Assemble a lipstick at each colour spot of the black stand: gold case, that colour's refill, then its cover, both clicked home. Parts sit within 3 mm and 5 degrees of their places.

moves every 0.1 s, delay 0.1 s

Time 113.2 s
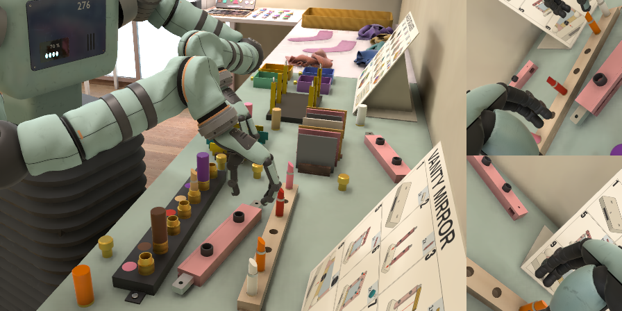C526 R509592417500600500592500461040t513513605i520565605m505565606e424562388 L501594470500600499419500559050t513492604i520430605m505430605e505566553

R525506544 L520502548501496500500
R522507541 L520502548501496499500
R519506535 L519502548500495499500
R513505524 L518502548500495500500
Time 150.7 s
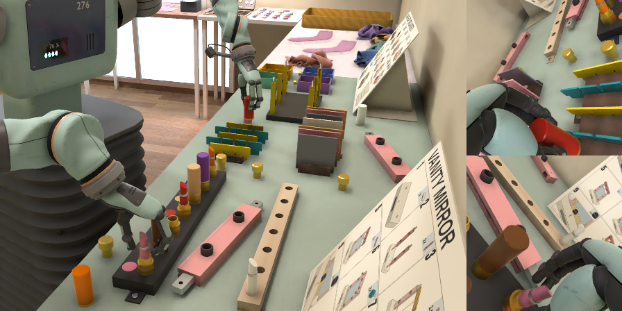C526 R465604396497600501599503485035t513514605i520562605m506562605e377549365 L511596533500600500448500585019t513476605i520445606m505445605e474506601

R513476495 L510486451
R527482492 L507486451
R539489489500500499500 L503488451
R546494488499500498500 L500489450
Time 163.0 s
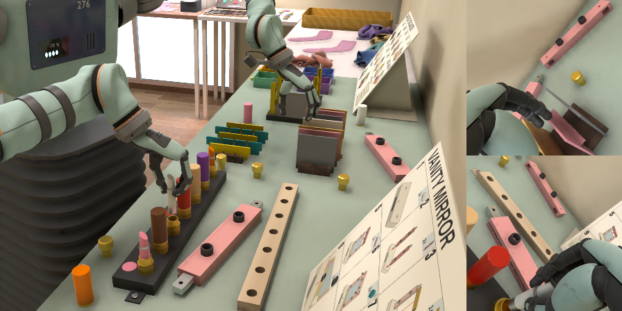C526 R472596424500600500599500485008t512529605i519550605m505550605e399557371 L539592510499600498408500540049t513492605i520430606m505430605e499508582

L535500539501488499500
L535500539501488499500
L535500540501488499500
L534501540501489499500
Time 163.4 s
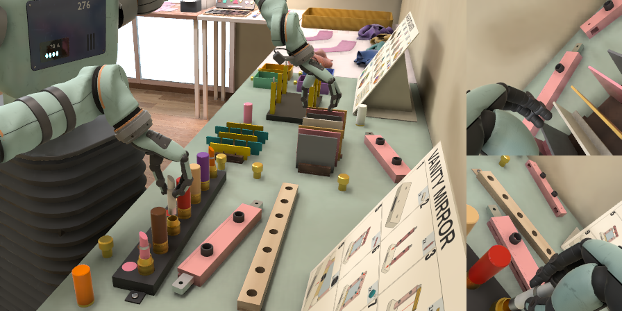C526 R472596424500600500599500485008t512529605i519550605m505550605e399557371 L555593527499600499402499522049t513492605i520430606m505430605e496509585

L534501539500489499500
L534502539500489500500
L535502539501490500500
L535503539501491499500e511504488
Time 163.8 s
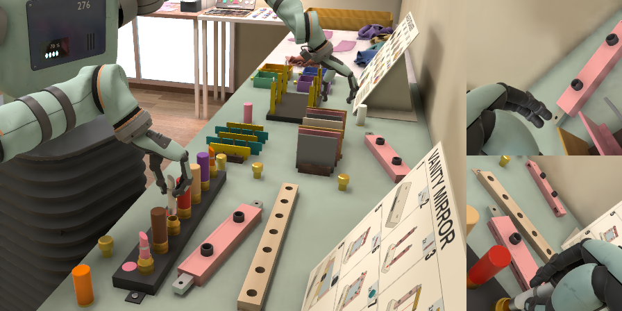C526 R472596424500600500599500485008t512529605i519550605m505550605e399557371 L571594546499600499400499506049t513492605i520430606m505430605e498510584

L534505538501492499500
L534506537501493499500
L531509535501494499500
L526510529501495499500
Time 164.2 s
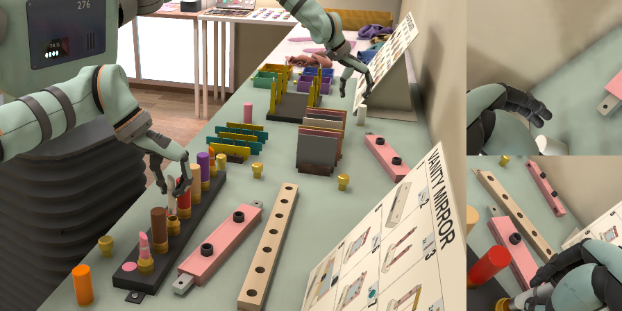C526 R472596424500600500599500485008t512529605i519550605m505550605e399557371 L586597563499600499400499494049t513492605i520430606m505430605e503515578

L517511519500497499500
L508510510
L502505503501499499500
hold
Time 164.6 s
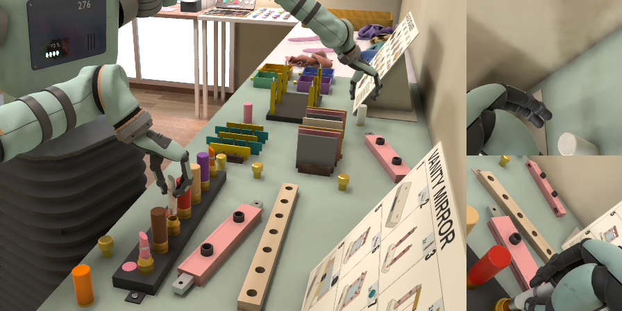C526 R472597424500600500599500485008t512529605i519550605m505550605e399557371 L593602571500600499401500490049t513492605i520430606m505430605e506521576

L498498499500500500500
L498498499
hold
hold
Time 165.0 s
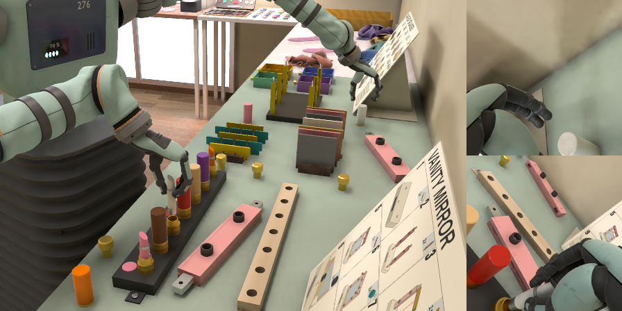C526 R472597424500600500599500485008t512529605i519550605m505550605e399557371 L593603571500600500401500490049t513492605i520430606m505430605e506521575

hold
R498499500 L498497498
R498500499
L498497498
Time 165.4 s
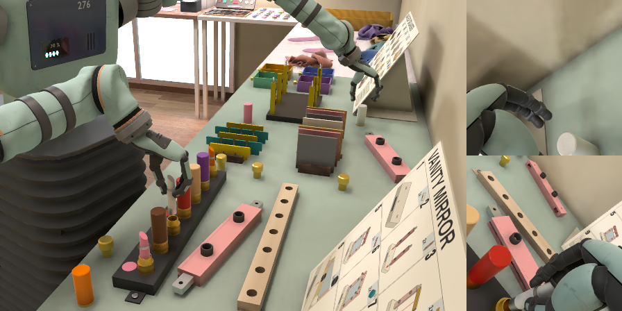C526 R472597423500600500599500485008t512529605i519550605m505550605e398557371 L593602570500600500401500490049t513492605i520430606m505430605e506521575

hold
hold
R499500500 L498506500t500498500i500501500m500502500
R499501500 L497515500t500495500i500504500m500505500
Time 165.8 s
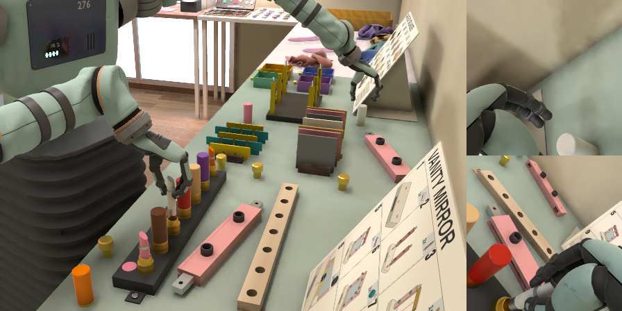C526 R472597423500600500599500485008t512529605i519550605m505550605e398557371 L593604570500600500401500490049t513491605i520430606m505430605e506522575

R499503500 L497520500m500505500
R499504500t501510497i500496498 L498521499t500495500i500505500m500505500
R498504500 L499516500t500496500i500504500m500504500
R498504500 L499508500i500502499m500502499
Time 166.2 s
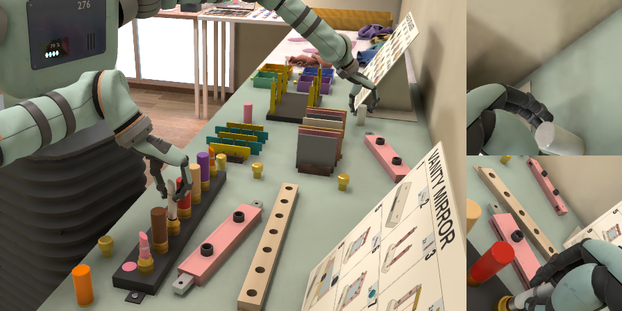C526 R472599423500600500599500485008t513529605i520549605m505550605e398558371 L593613570500600500401500490038t513486605i520436606m505436605e508528573

Lt500493499i500504499m500504499
L498498499t500499500i500502500m500501500
L498498499t500496499i500503500m500502500
R499499500 Lt500502500i500499500m500499500
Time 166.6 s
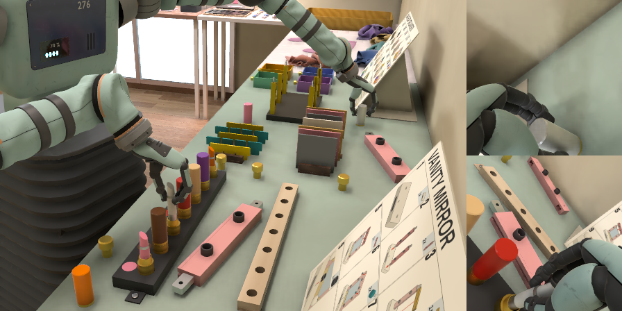C526 R471600423500600500599500485008t513529605i520549605m505550605e398559371 L593614570500600500401500490031t513482604i520439605m505438605e508529572

R499500500t500512496i499495499m500492496 Lt500498500i500502500m500502500
R499504500t501514496m500491496 Lt500497500i500504500m500504500
R499509500t501514495i499494498
R498511500 Lt500496500i500505500m500504500
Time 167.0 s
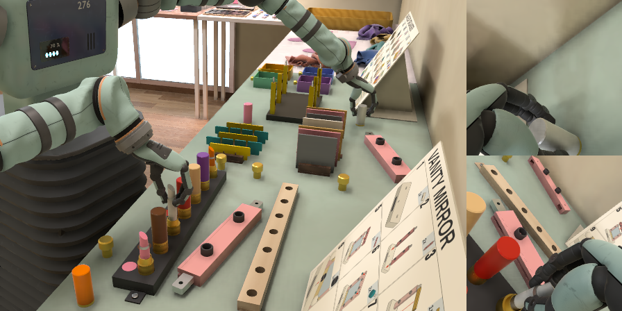C526 R472602424500600500599500485007t513529605i520549605m505550605e397560372 L593614570500600500401500490025t513480604i520442605m505442605e508529572

R498511500t500509497i499496499m500493497 Li500505500m500504500
R499510500 Lt499499500i500503500m500504500
R499508500t500510497 Lt500502500i500499500m500504500
R499505499 Lt500499500i500501500m500499500
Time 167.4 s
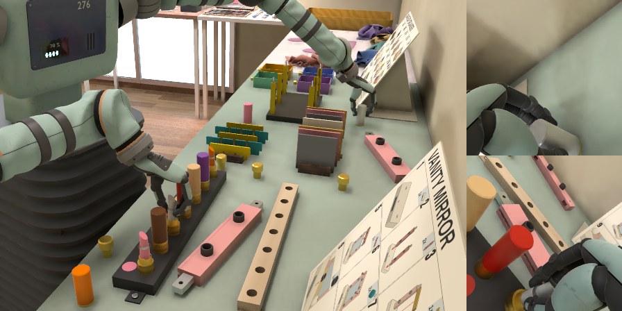C526 R472607423500600500599500485008t513529605i520549605m505549605e396563373 L593614570500600500401500490022t513480605i520444606m505446605e508529572

R498506500t500511497 Lt501492498i500504499m500501499
R498507500t500512496i499496498m500492496 Lt501487497i500507498m500503498
R498507500t501514495i499495498 Lt500491498i500505499m500503499
Rt501515495 Lt500491498i499506499m500504499
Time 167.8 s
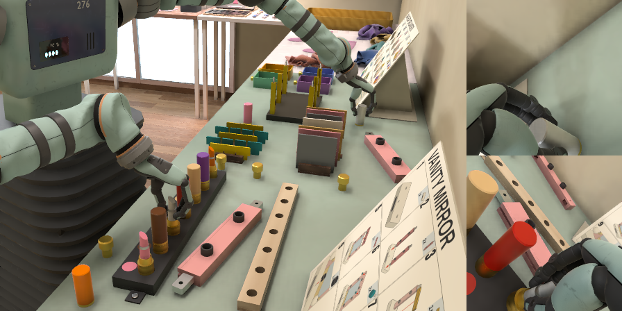C526 R472608423500600500599499485007t513529605i520548604m505549604e396564373 L593614570500600500401500490020t513477604i521445605m505445605e508529572

R498505500 Lt501490498
Li499507498m500505499
Lt501489498i499507498
Rt501511497i499497499m499494498 L499497499
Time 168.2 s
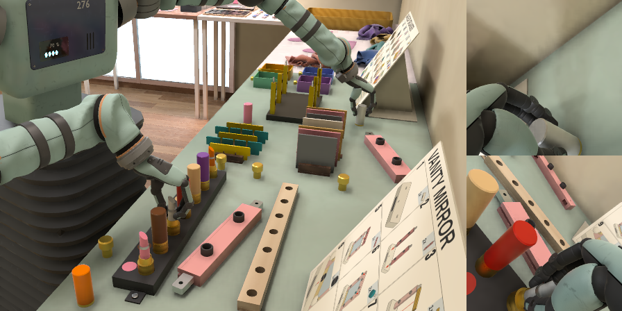C526 R472608423501600500599499485007t513529604i520548604m506549604e396564373 L593614570500600500401500490019t513478604i521446606m505446605e508529572

R498502500t500504499i500499500m500498499 L498489499t502489497
R499499500t500499500i500501500m500501500 L497479497i499506498
Rt500499500i500501500 L492467491500501500500t502490497e495472507
R498499500t500498500i500502500m500502500 L485459484500503500500e491462511
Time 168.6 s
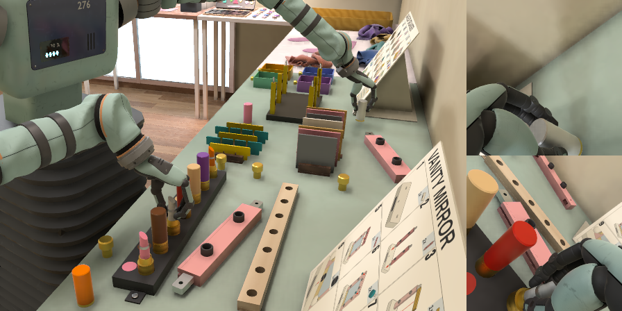C526 R472608423500600500599500485011t512527605i520549605m505550604e396564373 L592606568500600500400500490019t513477604i521446605m505446605e507521575

Rt500498500i500503500m500503500 L477459475500503500500e485465514
R498497500t500494499i500506500m500507500 L471464469500503500500t501489497
R499491500t500489500i500512501m500512501 L468472465500504500500
R500483500t500485500i500516501m500516501 L467476462500505501500
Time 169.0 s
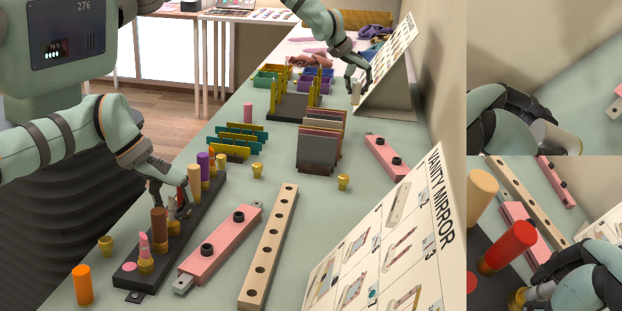C526 R471607423500600500599500485023t512521604i520556605m505558604e396563373 L581591556501600500400501495019t513478604i521446605m505446605e499509582

R499477500t500487500i500514500m500513501 L466480460500505501500
R496472499 L465483459500505501500
R485473494 L465486459500505501500
R472478489 L464488459500505500500
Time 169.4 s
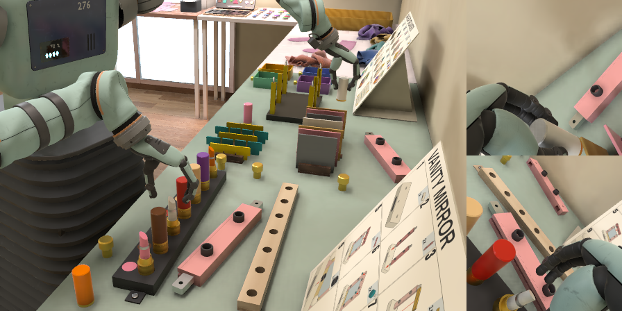C526 R469596422500600500599500485048t512509604i520570605m505570605e396557370 L567584538500600500400500503019t513478604i521446605m505446605e495506586

R463487481 L463489458499506500500
R459496473 L464491459499506501500e506495491
R461503466 L464492459500506501500e509493486
R466507461e442467495 L464493459500506501500
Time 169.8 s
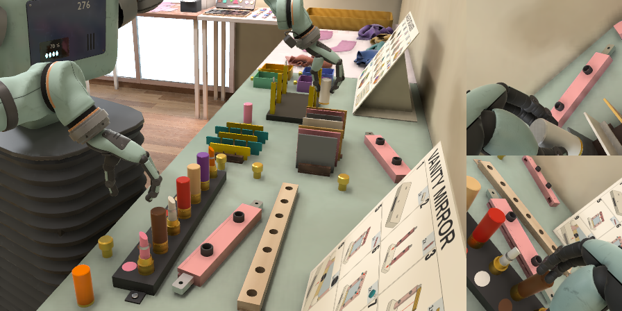C526 R453594411500600500599500485049t512509604i520570605m505570605e374547364 L551581520501600500401501511019t513478604i521446605m505446605e497504583

R472510458 L465494459500506501500
R479510456 L466495459500506500500
R486511457 L465497460500506500500
R492511462 L465497460500506501500
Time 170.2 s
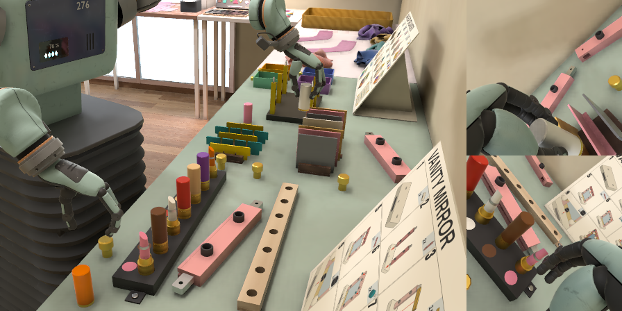C526 R443599392500600500599500485049t512509604i520570605m505570605e356533365 L536579501501600500402501520019t513478604i521446605m505446605e503502573

R496509474 L465497459499506501500
R498507486 L465497460499506500500e514492459
R499503494 L465498460500506500500
L465498460500506500500
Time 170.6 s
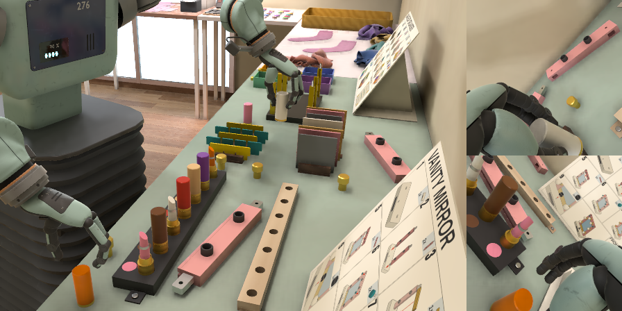C526 R443602384500600500599500485049t512509604i520570605m505570605e354532365 L521579483501600500404501529019t513478604i521446605m505446605e510499555

L465499460499506501500
L465500461499505501500
L465500461500505500500
L465500460500506500500
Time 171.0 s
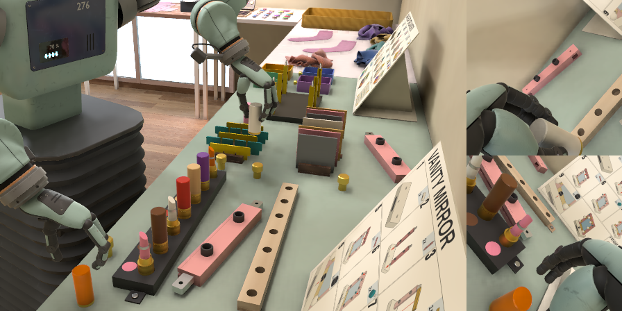C526 R443602384500600500599500485049t512509604i520570605m505570605e354532365 L506579465501600500407500537019t513478604i521446605m505446605e512497532

L465501460499505501500e491499448
L465502460499505501500e487499449
L466502461499505500500
L466503462499504500500
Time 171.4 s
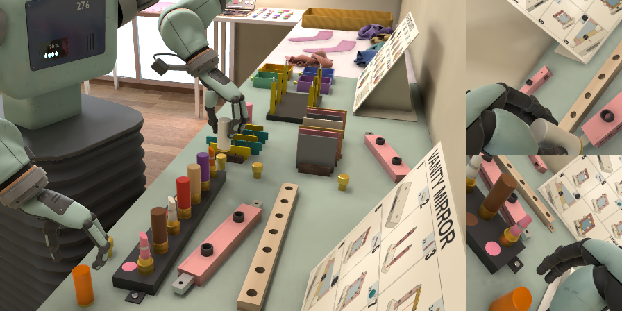C526 R443602383500600500599500485049t512509604i520570605m505570605e354532366 L491580446500600500410500544019t513478604i521446605m505446605e506497508

L466505462499504500500
L467506462499504500500
L470509465499503500500
L474511471499502500500
